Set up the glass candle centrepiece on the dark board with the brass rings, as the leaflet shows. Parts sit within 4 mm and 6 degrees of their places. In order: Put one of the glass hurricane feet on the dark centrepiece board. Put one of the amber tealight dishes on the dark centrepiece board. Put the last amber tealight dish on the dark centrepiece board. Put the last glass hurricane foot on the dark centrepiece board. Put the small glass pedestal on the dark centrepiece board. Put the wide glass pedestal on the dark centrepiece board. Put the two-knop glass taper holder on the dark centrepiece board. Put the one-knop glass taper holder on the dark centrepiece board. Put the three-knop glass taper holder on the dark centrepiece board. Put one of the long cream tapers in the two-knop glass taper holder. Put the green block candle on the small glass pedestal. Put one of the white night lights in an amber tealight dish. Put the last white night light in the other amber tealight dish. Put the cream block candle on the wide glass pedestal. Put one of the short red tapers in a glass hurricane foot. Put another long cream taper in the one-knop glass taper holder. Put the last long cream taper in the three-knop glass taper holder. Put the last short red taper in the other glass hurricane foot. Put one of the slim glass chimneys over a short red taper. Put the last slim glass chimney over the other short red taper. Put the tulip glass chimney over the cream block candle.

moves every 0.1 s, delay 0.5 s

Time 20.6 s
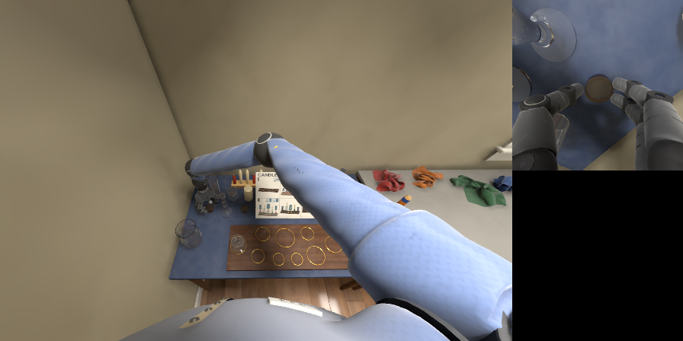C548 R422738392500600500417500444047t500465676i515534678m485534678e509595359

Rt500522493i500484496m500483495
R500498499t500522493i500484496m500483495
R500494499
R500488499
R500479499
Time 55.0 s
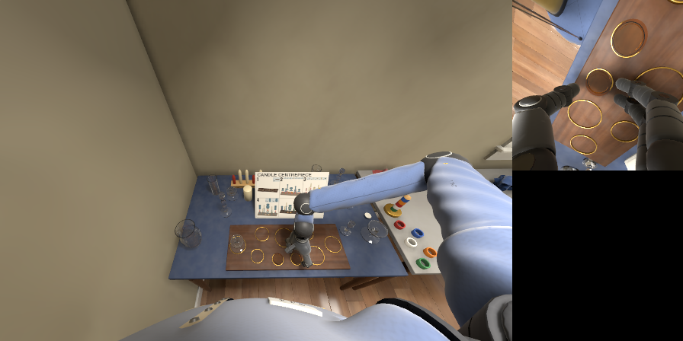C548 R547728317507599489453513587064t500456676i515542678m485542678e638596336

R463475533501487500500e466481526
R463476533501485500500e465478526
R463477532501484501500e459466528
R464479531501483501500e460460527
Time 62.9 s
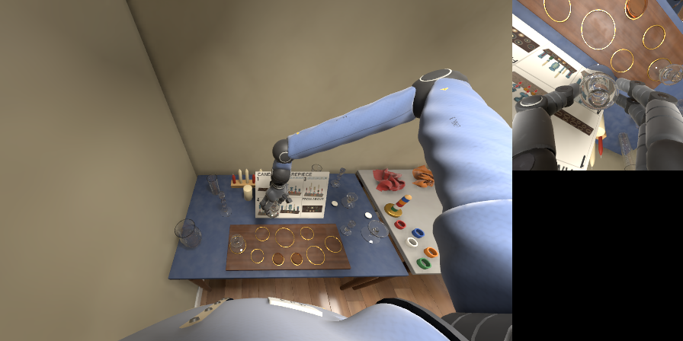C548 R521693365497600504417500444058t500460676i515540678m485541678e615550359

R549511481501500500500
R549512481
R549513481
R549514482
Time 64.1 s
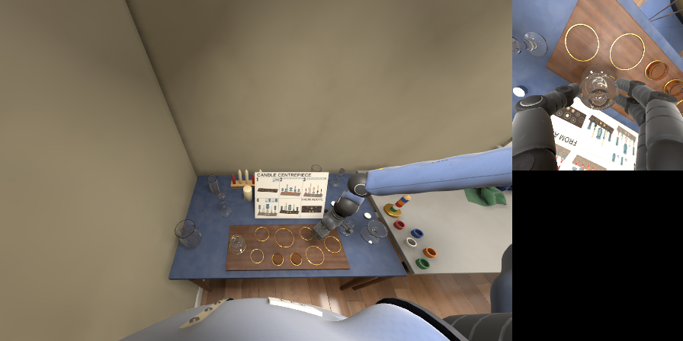C548 R583711341496600507417500444058t500460676i515540678m485541678e670559310

R501503499e503508491
Re502503495
hold
hold
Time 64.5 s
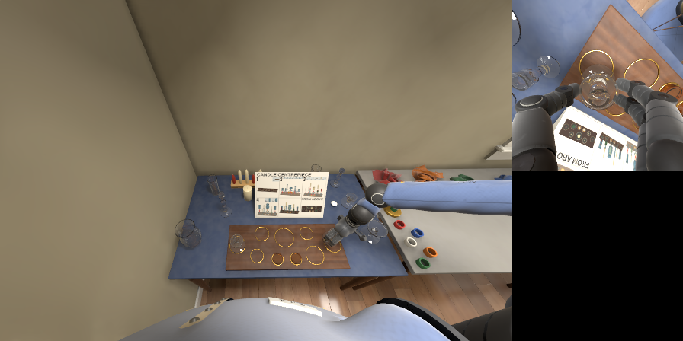C547 R597718337495600507417500444058t500460676i515540678m485541678e679567291

hold
R501501496500500501500
R503504493
R503505492499500501500
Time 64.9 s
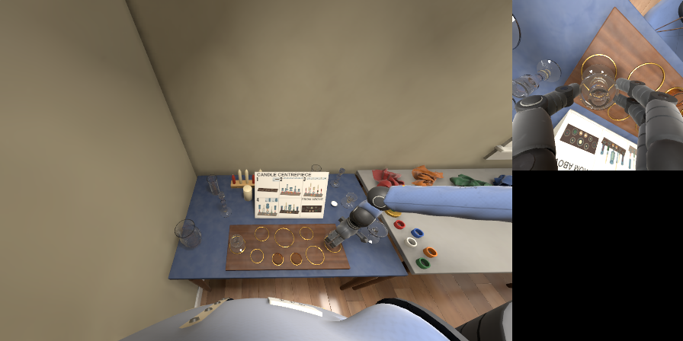C548 R599720336496600507417500444058t500460676i515540678m485541678e680570287

R502503494
R502502494
R502500495
R501500497499500499500
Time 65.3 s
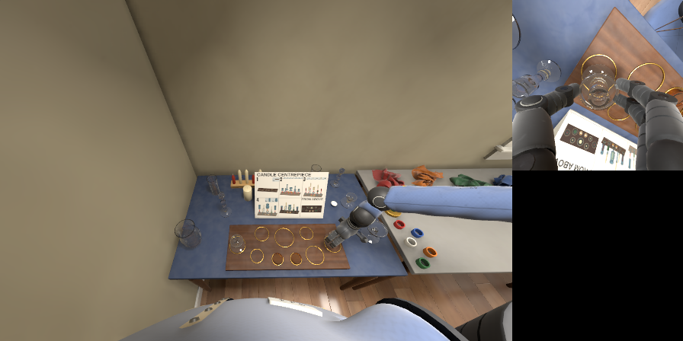C548 R599721336495600507417500444058t500460676i515540678m485541678e681570287

R499500500497500498500
R497500503496500497500
R495501504496500497500
R496500502497500498500
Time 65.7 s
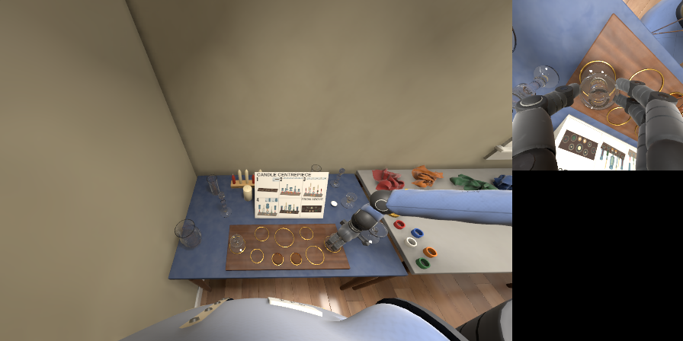C548 R601723333494600506417498444058t500460676i515540678m485541678e681571285

R498500500
hold
hold
Rt500519496i500484497m500484497
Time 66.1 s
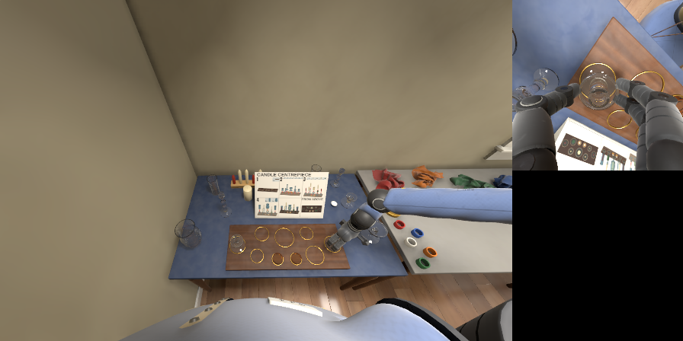C547 R601724334497600502417499444058t500460676i515540678m485541678e680571289

Rt500507499i500495499m500494499
Rt500499500i500501500m500501500
Rt500498500i500502500m500502500
Rt500497500i500503500m500503500
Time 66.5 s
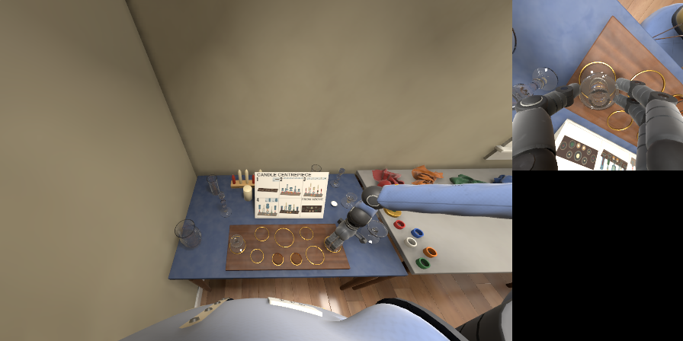C548 R600724334498600500417499444058t500460676i515540678m485541678e678572293

Rt500496500i500504500m500504500
Rt500491500i500508500m500508500
R499499499m500506500
Ri500504500
Rm500501500
hold
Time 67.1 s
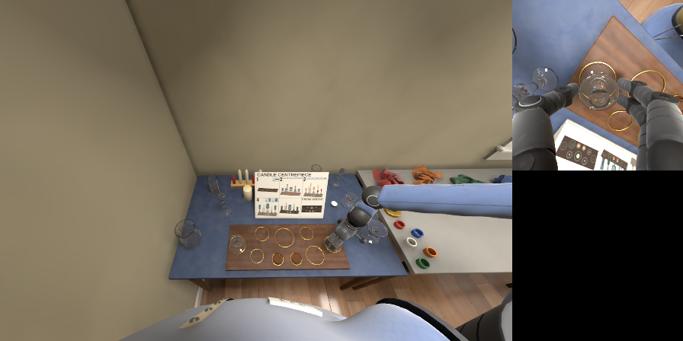C548 R600724334498600500417498444064t500457676i515543678m485544678e678572293

hold
R499497499
R499491499
R499483500
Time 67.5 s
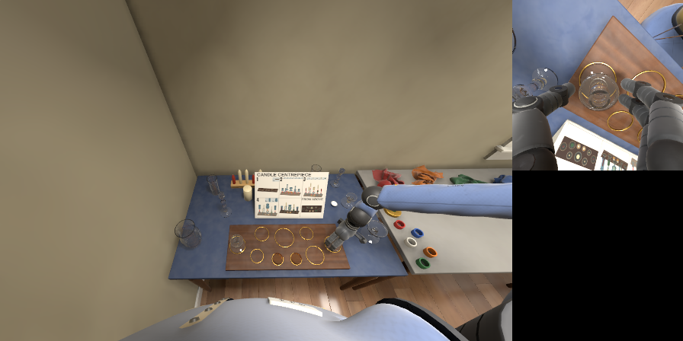C548 R600725334498600500417498444079t500448676i515550678m485550678e678572293

R500472501
R502465504
R511464517e505481492
R519467530
R525474540
R529481544500500499500
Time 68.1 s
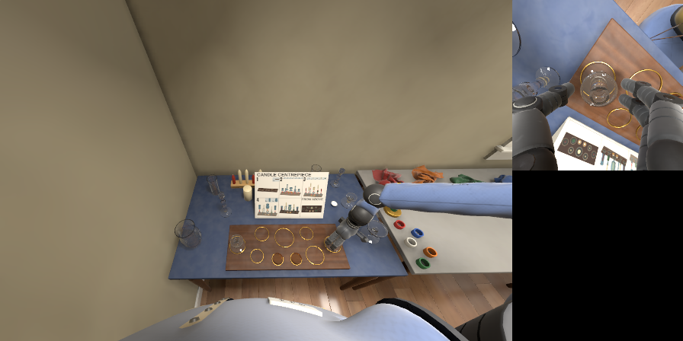C548 R600720334498600500417498444079t500448676i515550678m485550678e679571291

R530487545
R530491545
R527497539e494496514
R523501534
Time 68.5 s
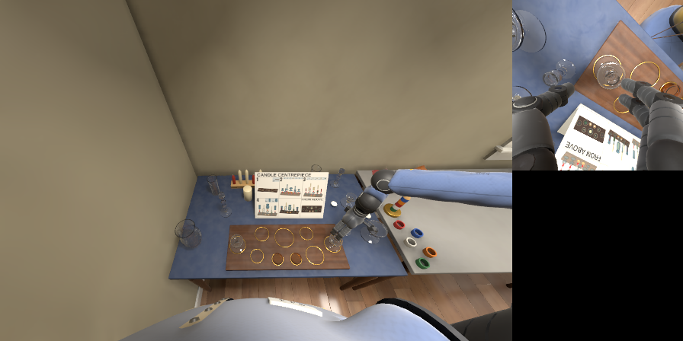C547 R606707343498600500417498444079t500448676i515550678m485550678e681564288

R522503534501500498500
R524505536
R526506540
R529508543
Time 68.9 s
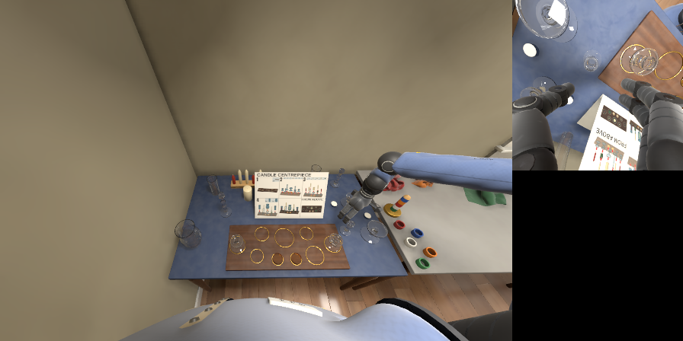C548 R619702362498600500417498444079t500448676i515550678m485550678e680561289

R530510545e484506528
R529513543e482508529
R523514536e482509527
R517515526
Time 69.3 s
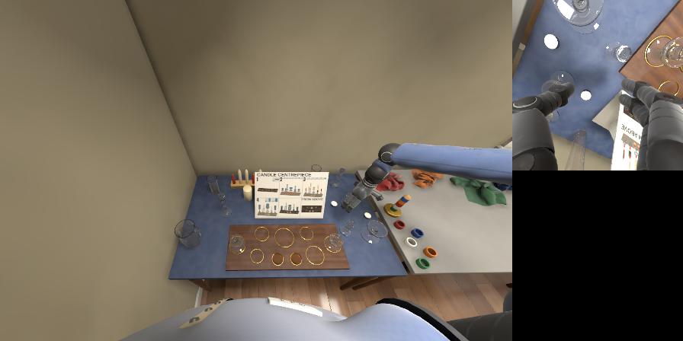C548 R629704377499600499417499444079t500448676i515550678m485550678e677561296

R510513514
R504509505
R500504501
R500501499
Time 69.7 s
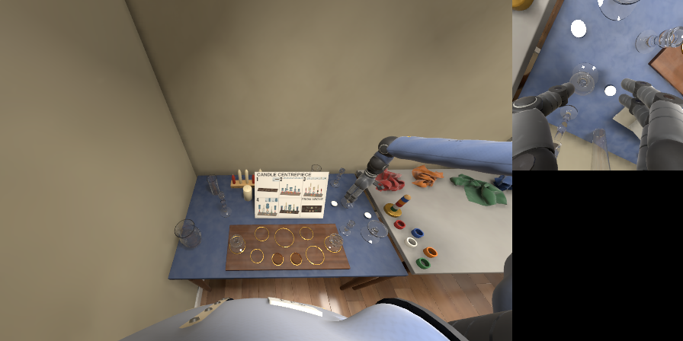C548 R642710395499600499417499444079t500448676i515550678m485550678e671563307

hold
hold
hold
R500505499t500505501i500495500m500495500
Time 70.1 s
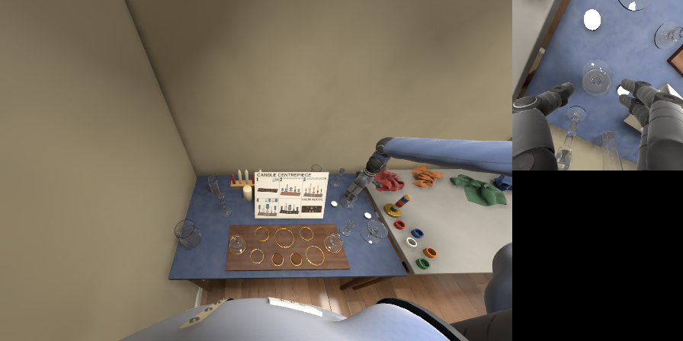C548 R646715401499600500417499444079t500448676i515550678m485550678e667567313

R501511499501500499500
R501515499t500505500i500495500m500495500
R500515500t500505500i500495500m500495500
R499513499t500505500i500495500m500495500
R499508499t500505500i500495500m500495500
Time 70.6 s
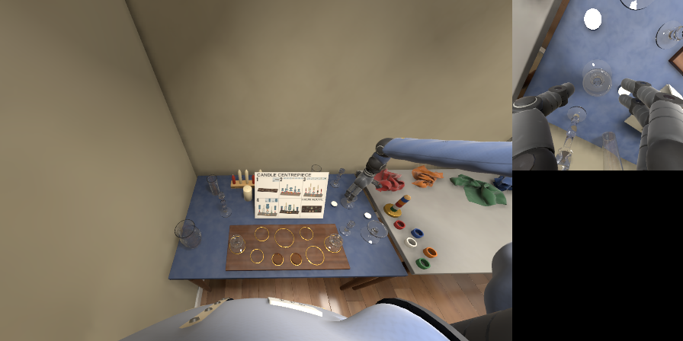C548 R646716401500600500417500444079t500448676i515550678m485550678e666567313

R499502499t500505500i500495500m500495500
Rt500505500i500495500m500495500
Rt500505500i500495500m500499500
Rt500501500i500499500m500499500
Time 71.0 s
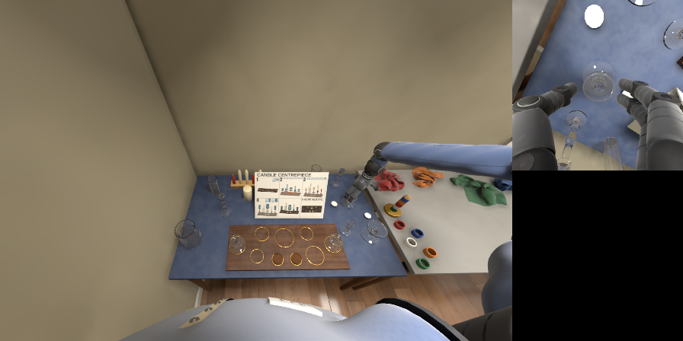C548 R647722401500600501417501444068t500454677i515544678m485545678e665570314

Rt500509498i500493499m500492499
Rt500519495i500486497m500484497
Rt500526492i500480495m500479495
hold
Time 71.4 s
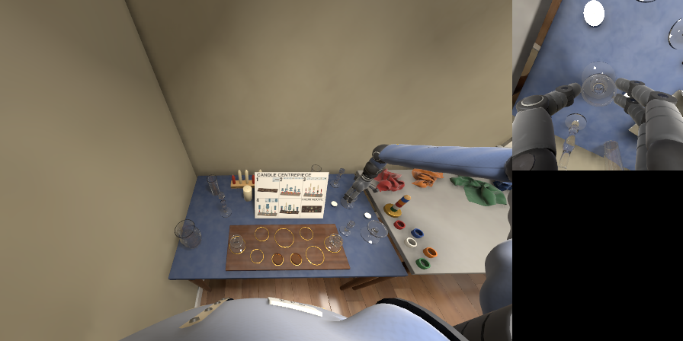C548 R647725402500600501417501444057t500460677i515539678m485540678e664572315

Rt500526492i500479495m500479495
hold
R499497499
R499496499
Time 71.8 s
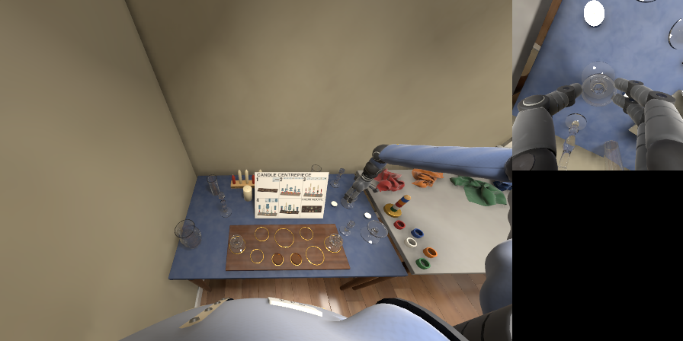C548 R647725402500600501417501444053t500462676i515537678m485538678e664572315

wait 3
R499493499
R498487498
R493478493
R486471487
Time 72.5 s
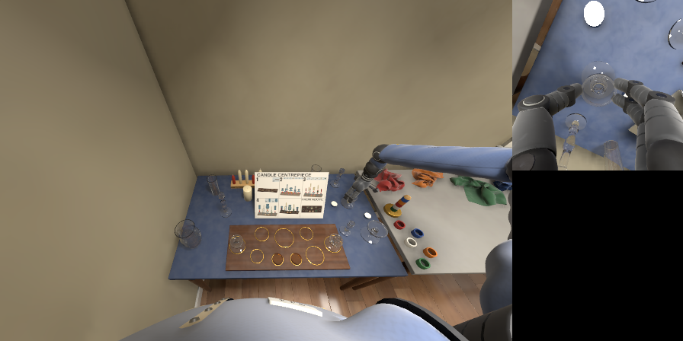C548 R647725401500600501417501444052t500463676i515537678m485538678e665572315

R477467477500499500500e511484488
R468468469
R463471464500497500500
R460476463500496501500
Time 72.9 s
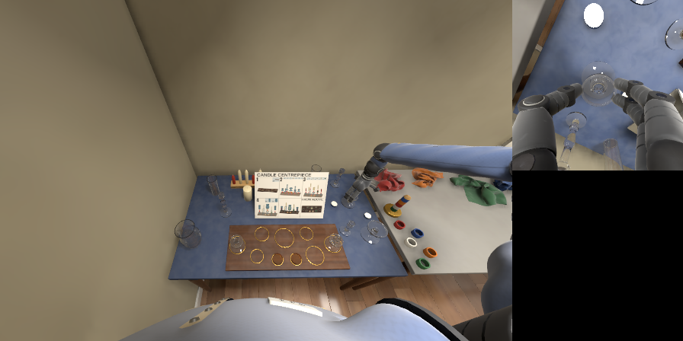C548 R647722401501600501417501444052t500463676i515537678m485538678e665571314

R459480462500495501500
R458483463500494501500
R455487463500493502500e504496493
R454490463500493502500
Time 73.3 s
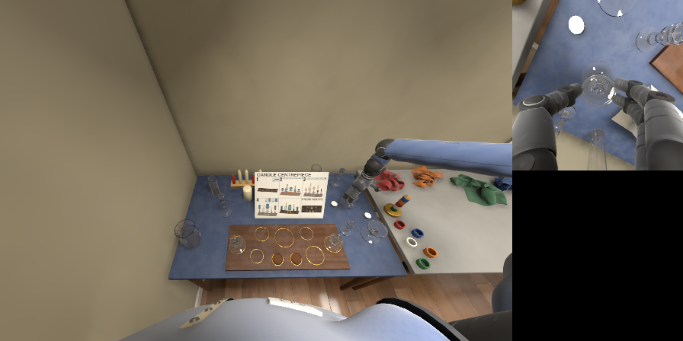C548 R636709391501600502418502443052t500463676i515537678m485538678e671564307

R454492464500493502500
R454492464500493502500
R454491464501493502500
R454491463501493502500e497501504
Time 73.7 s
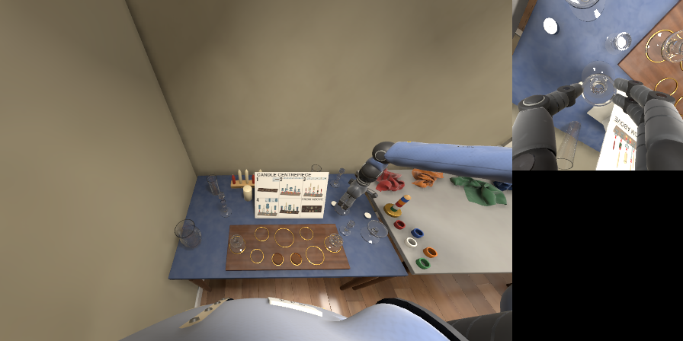C548 R619702376500600503423502437052t500463676i515537678m485538678e675561299

R455492462501493502500
R457494461500493501500
R462502456500494501500
R467510454500495502500
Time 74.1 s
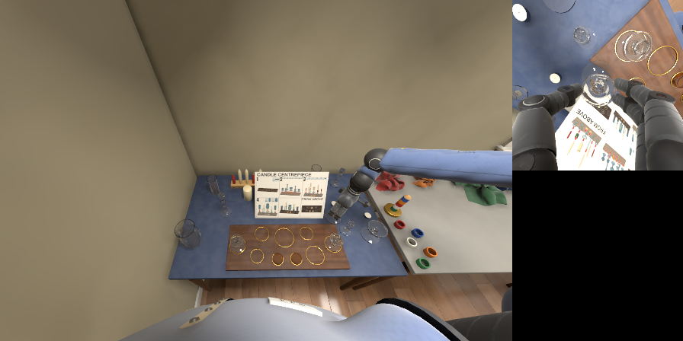C548 R600699362498600504429501429052t500463676i515537678m485538678e676561298

R475520453500497502500e497517500
R481526456500497501500e497518501
R487528464
R491526474
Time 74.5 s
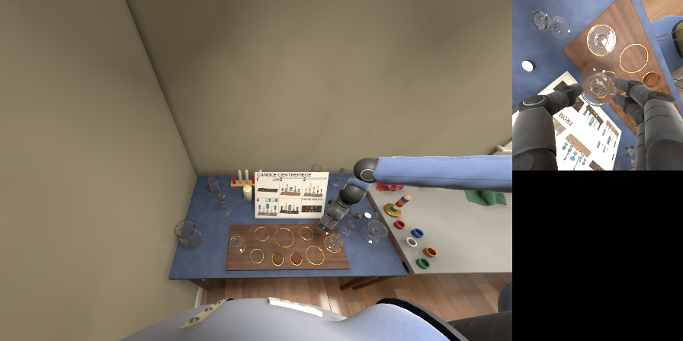C548 R582697346496600506437502423052t500463676i515537678m485538678e675562301

R495522484
R498515491
R499508496
R499503498
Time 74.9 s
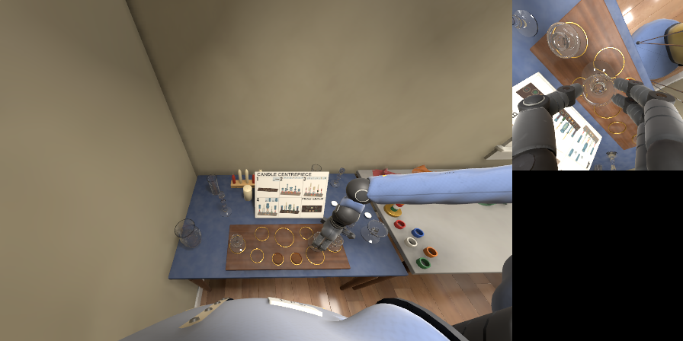C548 R573706328494600506441501419052t500463676i515537678m485538678e672569304

hold
hold
R499498499
hold
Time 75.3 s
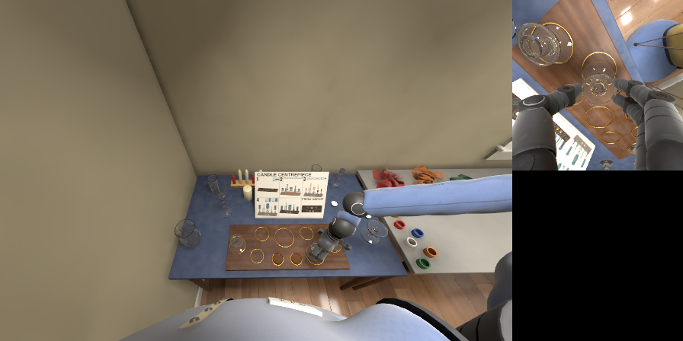C548 R571715322494600505441501419052t500463676i515537678m485538678e671576304

hold
hold
hold
hold
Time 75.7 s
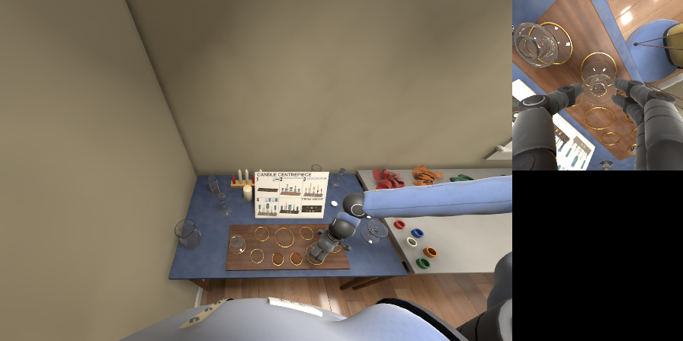C548 R571716322494600506441501419052t500463676i515537678m485538678e671577304

R499499500
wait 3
R502501497
R504504495
R505505495
R504504496
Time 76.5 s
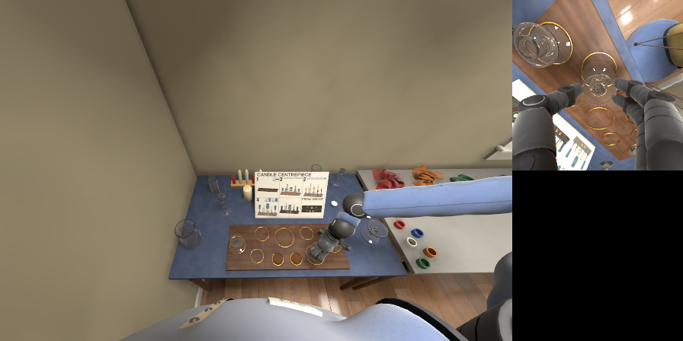C548 R571717322494600505441501419052t500463676i515537678m485538678e671577304

R503502496
R502500496
R501499498500500499500
R498500500499500498500
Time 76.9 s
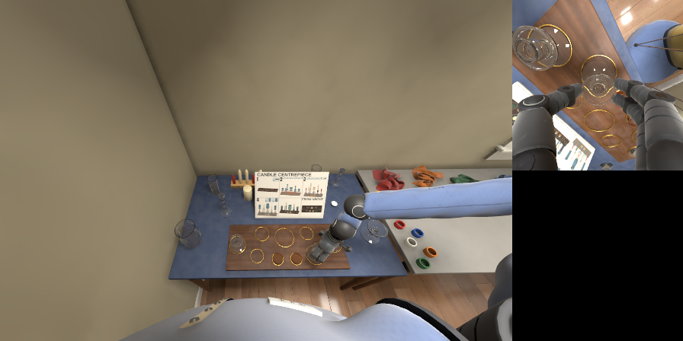C548 R572718321494600505441501419052t500463676i515537678m485538678e672577303

R495501502497500497500
R494501503497500496500
R496500502498500497500e488499517
R497500500499500498500e494499509
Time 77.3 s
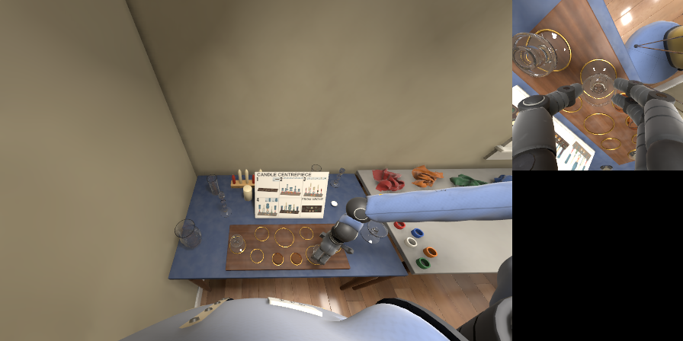C548 R574720320494600505441501419052t500463676i515537678m485538678e673578301

hold
R499500499
hold
hold
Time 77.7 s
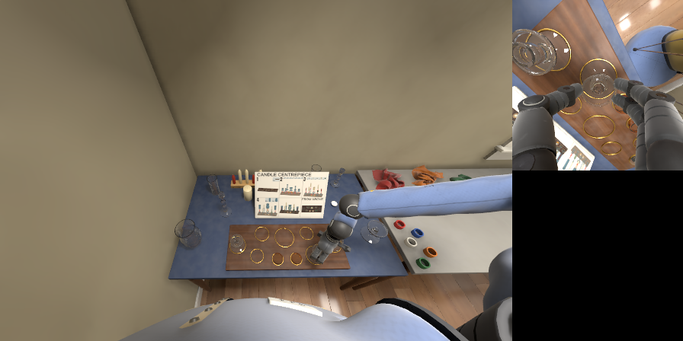C548 R573720321498600502441501419052t500463676i515537678m485537678e669579307

R499501499t500513497i500490498m500489498
Rt500499500i500499500m500499500
Rt500499500i500501500m500501500
Rt500498500i500503500m500503500
Rt500497500i500504500m500504500
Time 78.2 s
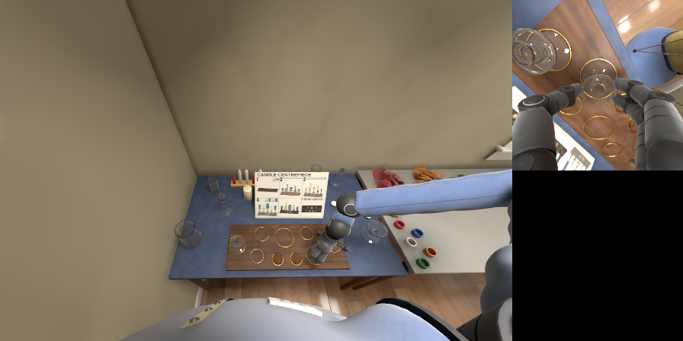C548 R573721321499600502441501419052t500463676i515537678m485537678e667579310

Rt500492500i500508500m500508500
Rt500484500i500515500m500515500
Rt500478500i500521500m500521500
Rt500479500i500521500m500520500
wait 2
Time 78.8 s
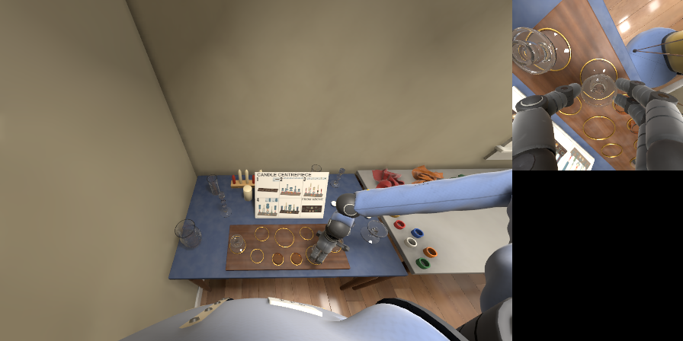C548 R573721321499600501441501419060t500459676i515541678m485541678e667579310

Ri500502500
hold
hold
hold
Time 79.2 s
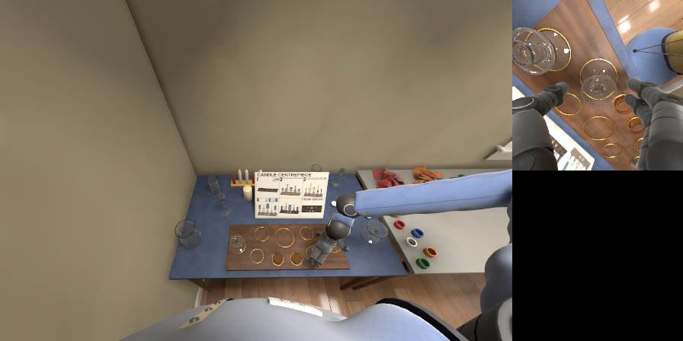C548 R573721321499600502441501419106t500435677i515563678m485564679e667579310

hold
R499495499
R499490499
R502483500
R508478502
R519477506
R533479509e524477465
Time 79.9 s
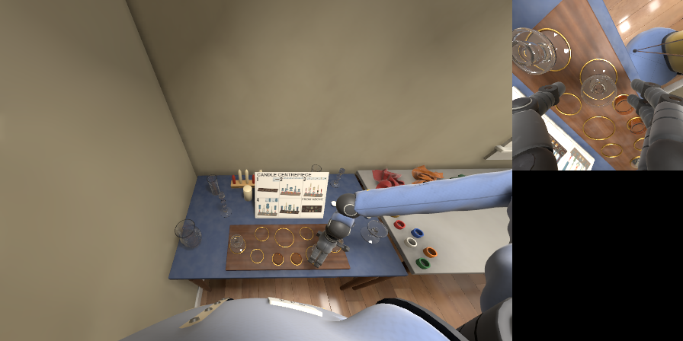C548 R573721321499600502441501419113t500432676i515567678m485567678e667579310

R543482512e527476457
R547485513e525480454
R548489514e523485454
R548490515e518487458
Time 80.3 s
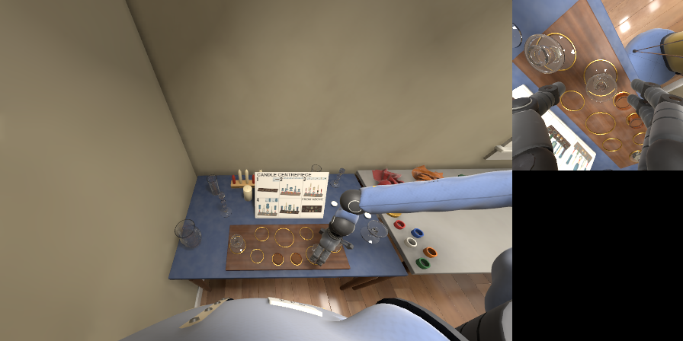C548 R575714322499600502441501419113t500432676i515567678m485567678e669575307

R546491514e513489464
R543492513
R539495511500500499500
R535496510
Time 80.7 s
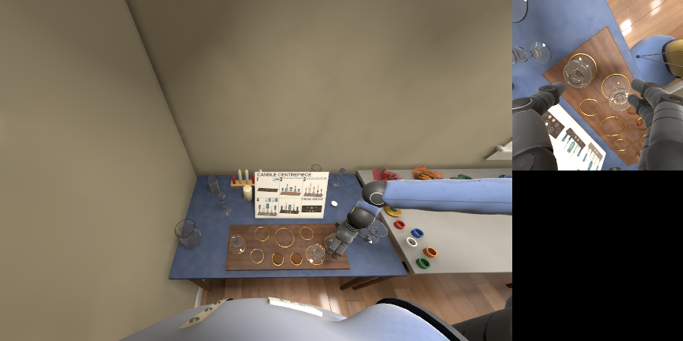C548 R593707327499600501441500419113t500432676i515567678m485567678e679566292

R535498510
R541499513
R547500515
R549501515500500499500
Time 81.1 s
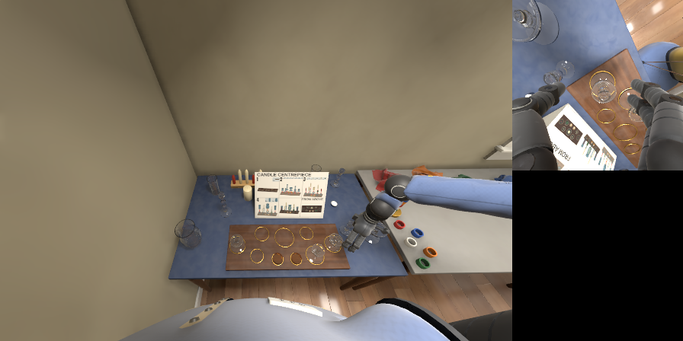C547 R613705333499600501441500419113t500432676i515567678m485567678e685562276

R548503515e502496493
R547506515
R542508513
R533511509
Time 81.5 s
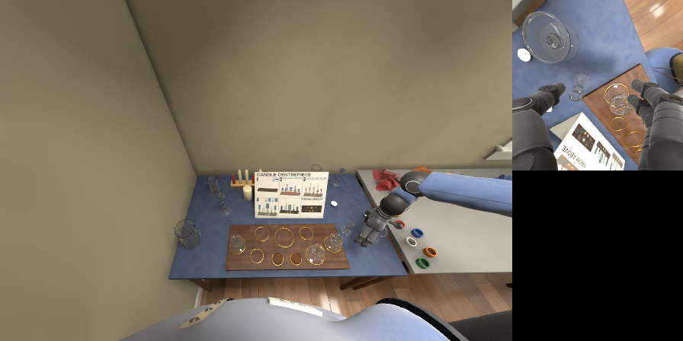C547 R629704338499600501441500419113t500432676i515567678m485567678e688560267

R521510506
R510509503
R503506501
R500503500
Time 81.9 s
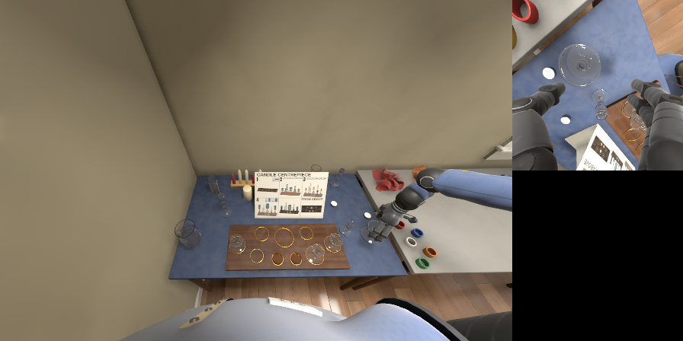C547 R650707345499600500441500419113t500432676i515567678m485567678e689559263

hold
hold
hold
R501504501t500507500i500495500m500496500
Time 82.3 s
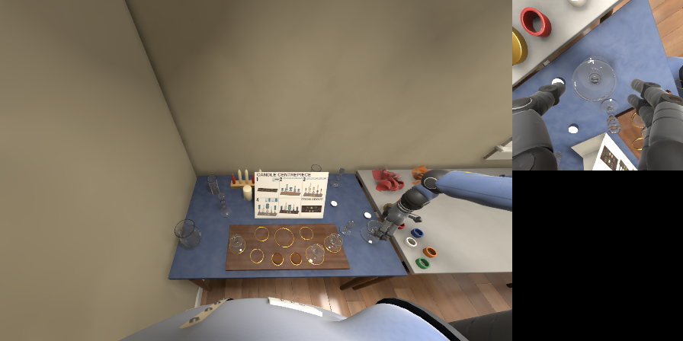C548 R658712347499600500441500419113t500432676i515567678m485567678e688560264

R502510503499500499500
R502515503t500505500m500496500
R501516501i500495500m500496500
R500513499i500495500m500496500
R499508499t500501500i500495500m500496500
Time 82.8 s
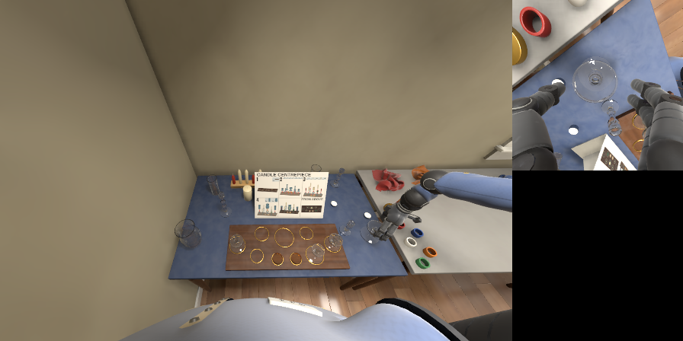C547 R658713348500600501441500419113t500432676i515567678m485567678e688560265

R499503498t500503500i500495500m500495500
Rt500503500i500495500m500495500
Rt500504500i500495500m500495500
Rt500503500i500495500m500495500
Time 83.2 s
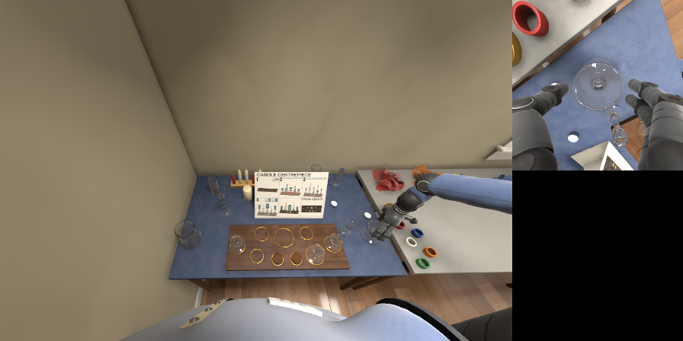C548 R660720349501600499441500419101t500438676i515561678m485562678e687562270

Rt500503500i500501500m500501500
Rt500499500i500499500m500499500
Rt500509500i500492500m500492500
Rt500519499i500483499m500483499
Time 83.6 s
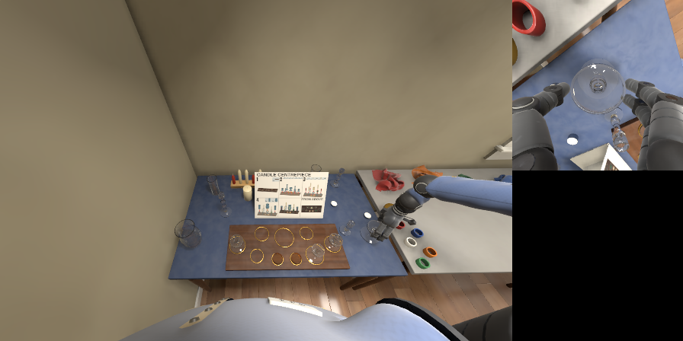C547 R659721349501600500441500419093t500440676i515556678m485557678e687563271

Rt500527497i500478498m500478498
hold
Rt500528496i500477497m500477497
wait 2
R499493499i500478497
R498487498
R494478495
R488471489
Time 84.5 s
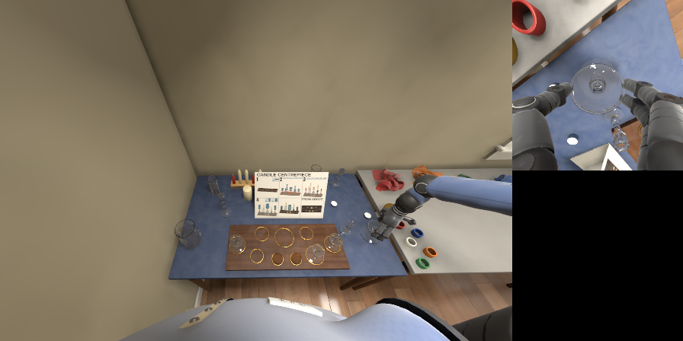C548 R659721349501600500441500419086t500444676i515552678m485553678e686563271

R478464482
R469461476
R462463474
R458467474500500501500
R454471479
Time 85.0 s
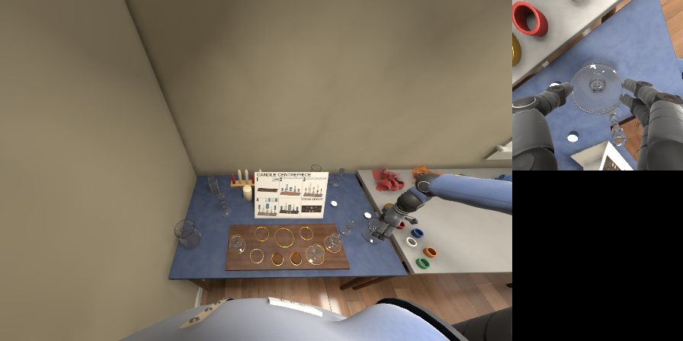C548 R659717348501600500441500419086t500444676i515552678m485553678e687562268

R451474484e500496505
R447479491499500501500e498496518
R445483498500500501500e495498528
R443488504500500502500e491500538
